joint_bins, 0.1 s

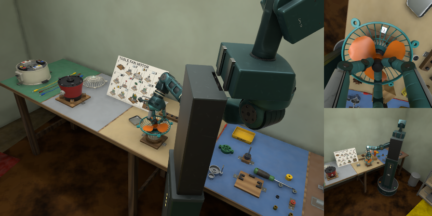R joints -117 56 38 39 -105 78, -228 454 941, 0 0 -100, 69 72 0, 19, tips 0 -19 152, 15 8 151, -15 9 152. Torso joints 713. Base. Camera -268 -605 1747, 5 83 -56, 100 -1 7

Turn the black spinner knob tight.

128 116 152 128 140 162 7 128 128 128 128 128 128 129 127 127 128 128 128 128
